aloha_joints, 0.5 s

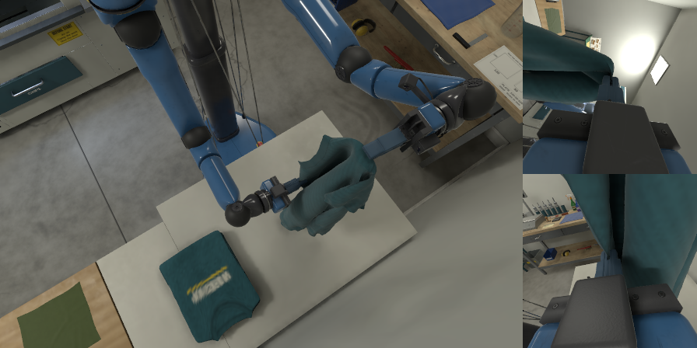R joints 3 27 82 81 -93 -71, 602 -23 388, 5 98 -17, 100 -5 0, 3. L joints 3 72 59 92 -100 40, 681 25 739, -10 -99 -9, -1 -9 100, 2. Torso joints 818. Base. Camera 742 -258 1243, -25 16 -95, 53 85 0
[0.050, 1.250, 1.022, 1.597, -1.740, 0.699, 0.03, 0.052, 0.477, 1.434, 1.406, -1.631, -1.237, 0.03, 0.818, 0.000, 0.000, 0.000]

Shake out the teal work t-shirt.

[0.069, 1.198, 1.145, 1.574, -1.700, 0.769, 0.00, 0.070, 0.459, 1.532, 1.371, -1.613, -1.224, 0.00, 0.818, 0.000, 0.000, 0.000]
